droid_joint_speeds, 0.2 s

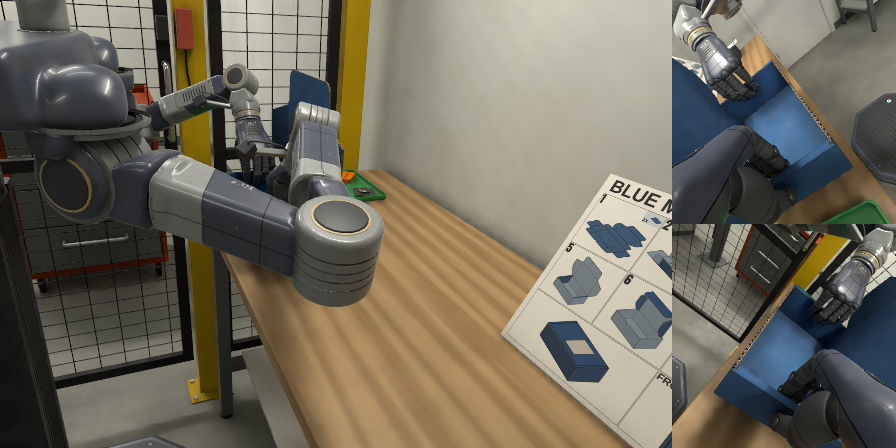R joints 38 83 -80 109 100 -67 -22, 371 -10 945, -1 0 -100, -1 100 0, 4, tips 15 35 124, 21 54 126, 4 55 125, -13 55 122, -28 55 110. L joints 72 71 -69 106 108 -95 -54, 369 232 945, 0 0 -100, -1 100 0, 4, tips 15 -37 124, 21 -56 126, 4 -56 125, -12 -57 121, -28 -56 109. Torso joints 510. Base. Camera 113 -823 1321, 38 83 -40, 92 -39 6

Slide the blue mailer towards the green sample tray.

[0.05, -0.23, -0.31, 0.00, -0.26, 0.20, -0.12, 1.00, 0.000, 0.000, 0.000, 0.000, 0.000, 0.000, 0.000, 0.000, 0.000, 0.000, 0.000, 0.000, 0.000, 0.000, 0.000, 0.12, -0.26, -0.29, 0.02, -0.29, 0.13, -0.21, 1.00, 0.000, 0.000, 0.000, 0.000, 0.000, 0.000, 0.000, 0.000, 0.000, 0.000, 0.000, 0.000, 0.000, 0.000, 0.000, 0.000, 0.000, 0.000, 0.00]
